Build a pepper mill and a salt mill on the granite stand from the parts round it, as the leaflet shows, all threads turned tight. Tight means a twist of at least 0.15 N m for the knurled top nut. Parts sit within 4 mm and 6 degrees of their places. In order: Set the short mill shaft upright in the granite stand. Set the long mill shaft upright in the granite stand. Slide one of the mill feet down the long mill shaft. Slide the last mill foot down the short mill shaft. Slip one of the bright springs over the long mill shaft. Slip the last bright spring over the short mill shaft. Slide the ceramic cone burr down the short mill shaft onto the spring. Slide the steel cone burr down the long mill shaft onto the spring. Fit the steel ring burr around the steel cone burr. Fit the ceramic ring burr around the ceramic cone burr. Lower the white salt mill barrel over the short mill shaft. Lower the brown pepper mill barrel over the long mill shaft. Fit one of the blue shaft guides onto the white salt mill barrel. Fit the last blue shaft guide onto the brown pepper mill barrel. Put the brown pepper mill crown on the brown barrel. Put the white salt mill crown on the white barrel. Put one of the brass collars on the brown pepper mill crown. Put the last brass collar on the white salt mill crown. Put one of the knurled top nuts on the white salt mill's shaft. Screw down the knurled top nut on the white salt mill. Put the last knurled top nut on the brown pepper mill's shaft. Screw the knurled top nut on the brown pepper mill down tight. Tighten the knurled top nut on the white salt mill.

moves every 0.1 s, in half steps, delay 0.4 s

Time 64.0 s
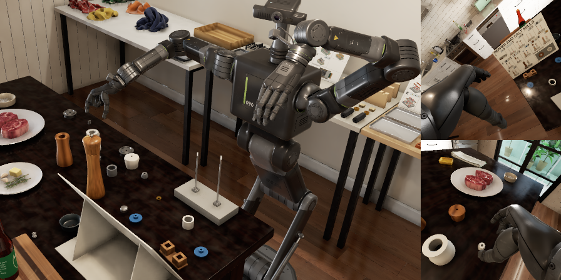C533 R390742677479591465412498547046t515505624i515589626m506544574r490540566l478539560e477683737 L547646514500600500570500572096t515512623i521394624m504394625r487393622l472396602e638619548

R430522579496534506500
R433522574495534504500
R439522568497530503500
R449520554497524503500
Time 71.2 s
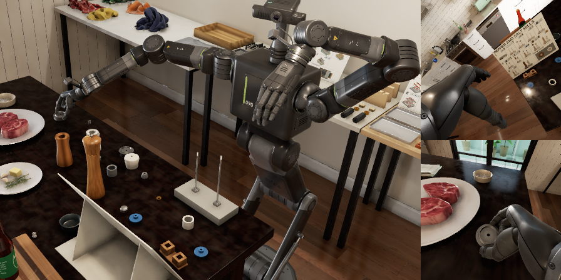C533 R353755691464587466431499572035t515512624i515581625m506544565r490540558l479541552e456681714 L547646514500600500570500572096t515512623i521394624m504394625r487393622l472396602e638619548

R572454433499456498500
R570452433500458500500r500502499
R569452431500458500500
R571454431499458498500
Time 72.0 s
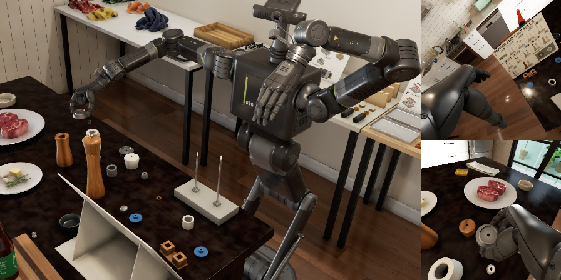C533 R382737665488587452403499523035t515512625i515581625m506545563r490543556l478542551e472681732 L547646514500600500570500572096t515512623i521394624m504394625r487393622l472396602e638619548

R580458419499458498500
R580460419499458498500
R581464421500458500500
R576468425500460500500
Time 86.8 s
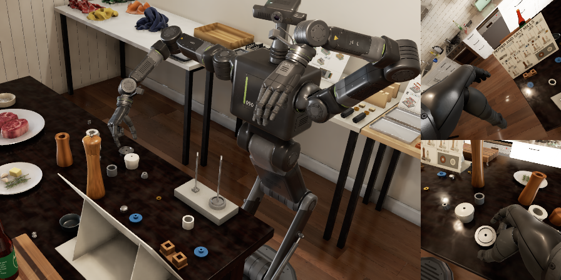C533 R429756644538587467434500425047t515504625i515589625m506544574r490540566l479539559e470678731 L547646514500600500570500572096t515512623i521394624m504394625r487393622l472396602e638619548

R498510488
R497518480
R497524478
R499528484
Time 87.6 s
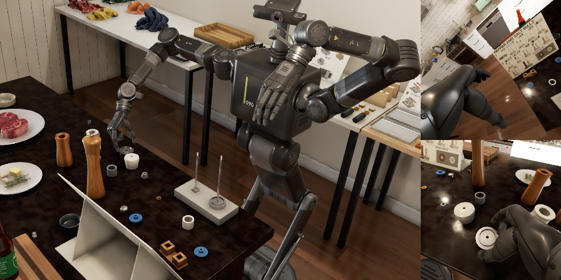C533 R429761640538586467434500425047t515504625i515589625m506544574r490540566l479539559e466680728 L547646514500600500570500572096t515512623i521394624m504394625r487393622l472396602e638619548

hold
hold
hold
Rt500503500i500495500
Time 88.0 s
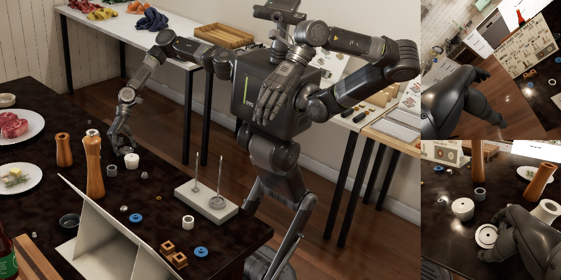C533 R429765640538586467434500425047t515504625i515589625m506544574r490540566l479539559e465681726 L547646514500600500570500572096t515512623i521394624m504394625r487393622l472396602e638619548

hold
Rt500503500i500495500
Rt500503500i500495500
Rt500503500i500495500
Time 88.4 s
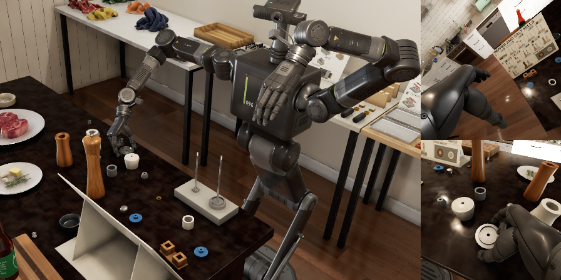C533 R429765640538586467434500425047t515504625i515588625m506544574r490540566l479539559e465681726 L547646514500600500570500572096t515512623i521394624m504394625r487393622l472396602e638619548

Rt500503500i500495500
Rt500499500i500499500
Rt500506500i500493500m500500499r500500499l500500499
Rt500514499i501487498m500500497r500500497l501500497
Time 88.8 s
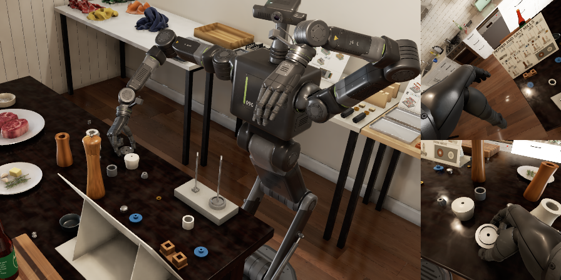C533 R429765640538586467434500425039t515508625i515581625m506544574r490540566l479539559e465681726 L547646514500600500570500572096t515512623i521394624m504394625r487393622l472396602e638619548

Rt501518498i502483497
R500492500i502484498m500500497r500500497l501501497
R500484500t501519498i502482497m500500497r500500497
R506470494m500500497r500500497l500500498
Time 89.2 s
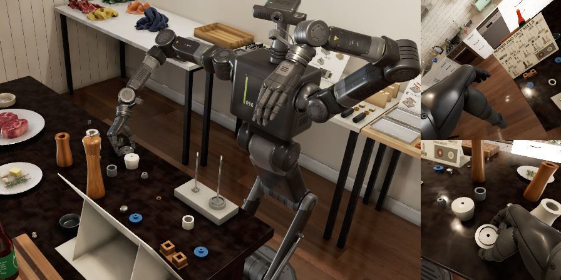C533 R429765640538586467434500425038t515509625i515580626m506544573r490540565l478539559e465681726 L547646514500600500570500572096t515512623i521394624m504394625r487393622l472396602e638619548

R515454482501498502500m500500497r500500497l500500498
R526436470501496502500t502518498m500500497r500500497l500500498
R537422460500494500500
R545412453499492498500m500500497r500501498l500501498
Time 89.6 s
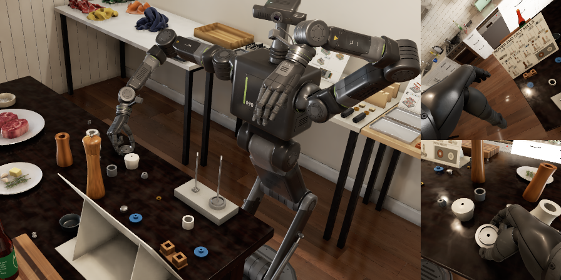C533 R429762640538586467434500425036t515510624i515579625m506544569r490540561l479540555e466680727 L547646514500600500570500572096t515512623i521394624m504394625r487393622l472396602e638619548

R548408449500492500500e508498510
R551408446500490500500e501502504
R554412443500490500500m500501498r499501499l500501499e492502496
R557418440499492498500e484500484
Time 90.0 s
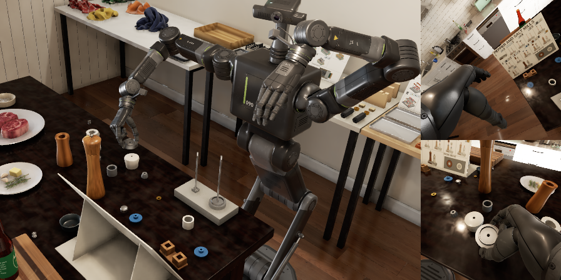C533 R436748633539587468436500423036t515510624i515579625m506544565r490540558l479540553e468678730 L547646514500600500570500572096t515512623i521394624m504394625r487393622l472396602e638619548

R564426433499492498500e475502477
R567434430499492498500r500502499
R571440424500492500500
R573448424500492500500
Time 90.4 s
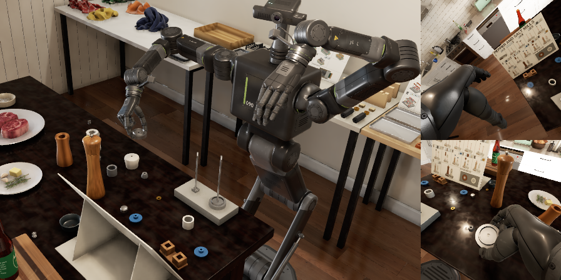C533 R447730622540587471441500419037t515510624i515579625m506545563r490541557l478542551e468678729 L547646514500600500570500572096t515512623i521394624m504394625r487393622l472396602e638619548

R576452421499490498500
R576460421499490498500e447496421
R578468420500492500500e447490408
R578478420500492500500e453490400
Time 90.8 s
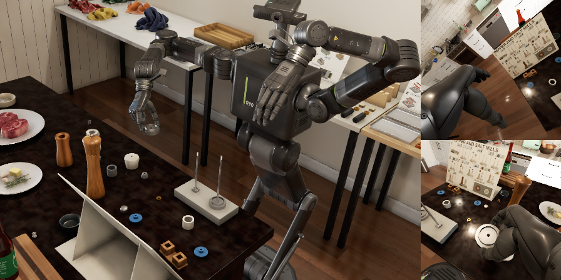C533 R461718608541587473446500416037t515510624i515579625m506545562r490543556l478542551e460679720 L547646514500600500570500572096t515512623i521394624m504394625r487393622l472396602e638619548

R578490420500492500500e457494394
R572494426
R560496441498496501500
R544500457497496499500
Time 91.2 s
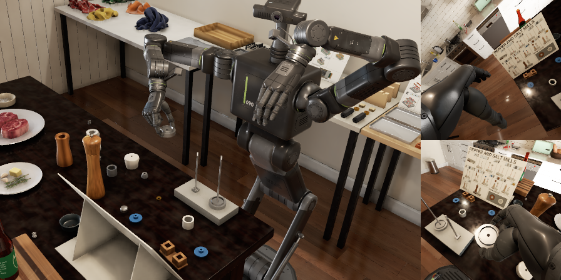C533 R476712592543587476451500413037t515510624i515579625m506545562r490543556l478542551e449678702 L547646514500600500570500572096t515512623i521394624m504394625r487393622l472396602e638619548

R526508476
R509508490
R502504499500500500500
hold
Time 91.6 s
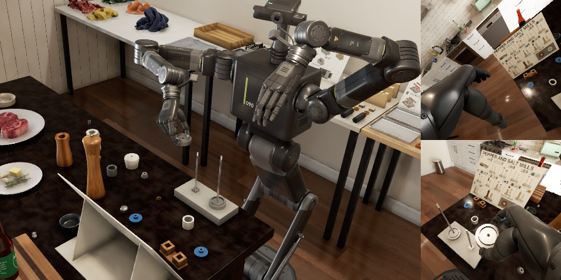C533 R489712579544587477455500411037t515510624i515579625m506545562r490543556l478542551e444678684 L547646513500600500570500572096t515512623i521394624m504394625r487393622l472396602e638619548

hold
hold
hold
hold
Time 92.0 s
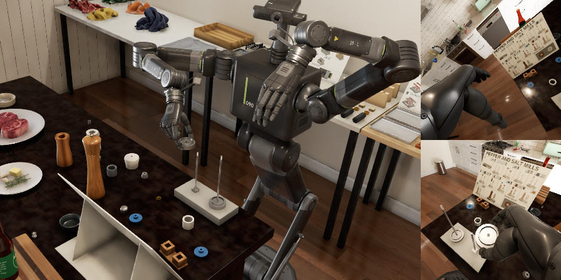C533 R490713578545587477455500411037t515510624i515579625m506545562r490543556l478542551e444679682 L547646514500600500570500572096t515512623i521394624m504394625r487393622l472396602e638619548

R499498504
hold
hold
hold
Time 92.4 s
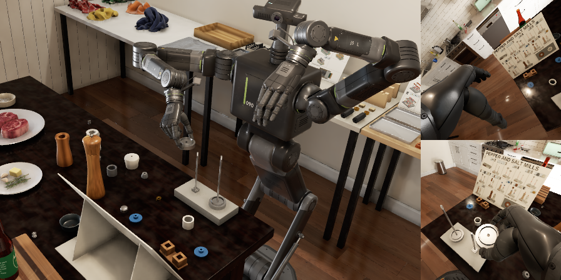C533 R490713578545587477455500411037t515510624i515579625m506545562r490543556l478542551e444679682 L547646514500600500570500572096t515512623i521394624m504394625r487393622l472396602e638619548

R508498497
R514500493
R526500484
R533500480t503518498i501482497
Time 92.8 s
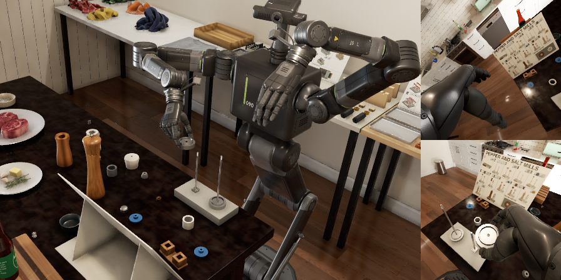C533 R490713579545586477455500411037t515510624i515579625m506545562r490543556l478542551e444679682 L547646514500600500570500572096t515512623i521394624m504394625r487393622l472396602e638619548

R539500478
R538502481
R527508486
R514518493
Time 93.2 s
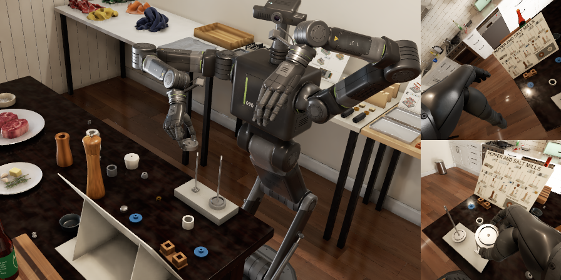C533 R495713576545586477455500411037t516510624i515579625m506545562r490543556l478542551e443679677 L547646514500600500570500572096t515512623i521394624m504394625r487393622l472396602e638619548

R504522499
R501520502t500518498
R499516503e502502499
R499512503
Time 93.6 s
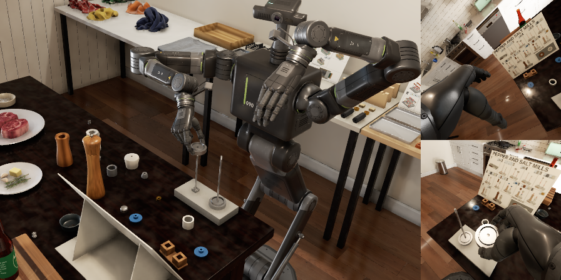C533 R500715573545587477455500411037t517510624i514579625m506545562r490543556l478542551e443680670 L547646513500600500570500572096t515512623i521394624m504394625r487393622l472396602e638619548

R500506500
hold
hold
R499498503
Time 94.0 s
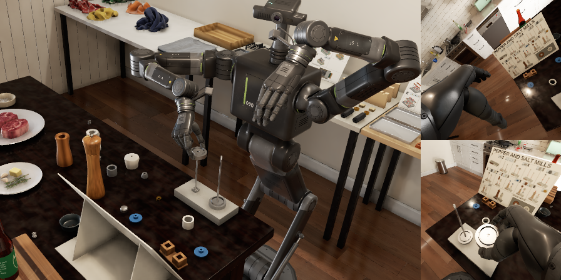C533 R500719573545587477455500411037t516510624i514579625m506545562r490543556l478542551e443682670 L547646514500600500570500572096t515512623i521394624m504394625r487393622l472396602e638619548

Rt499518498
R501504502
R501512502
R501530502
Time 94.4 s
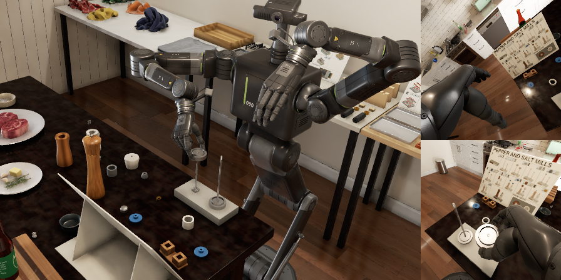C533 R500720573545587477455500411037t516510624i514579625m506545562r490543556l478542551e443682670 L547646513500600500570500572096t515512623i521394624m504394625r487393622l472396602e638619548

R499552503
R498572501
R498586501
R501592502e508552504
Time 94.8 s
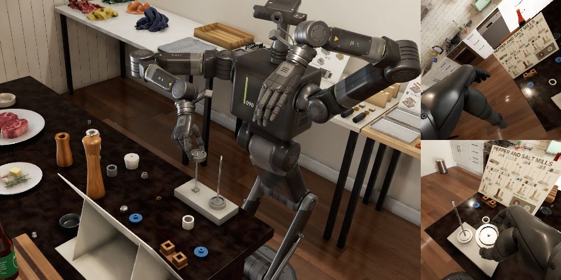C533 R500723573545587477455500411037t514510624i514579625m506545562r490543556l478542551e443684670 L547646513500600500570500572096t515512623i521394624m504394625r487393622l472396602e638619548

R501594502e510550503
R501586502e511546500
R501574502
R501554502
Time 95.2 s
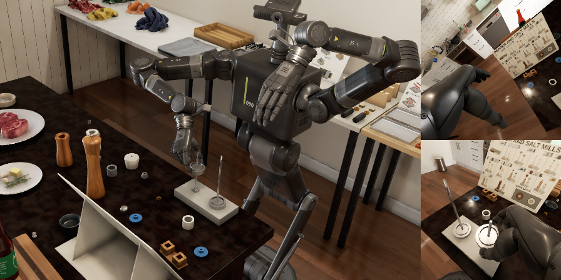C533 R500739573545586477455500411037t514510624i514579625m506545562r490543556l478542551e444694671 L547646513500600500570500572096t515512623i521394624m504394625r487393622l472396602e638619548

R499534503
R499518503
hold
hold
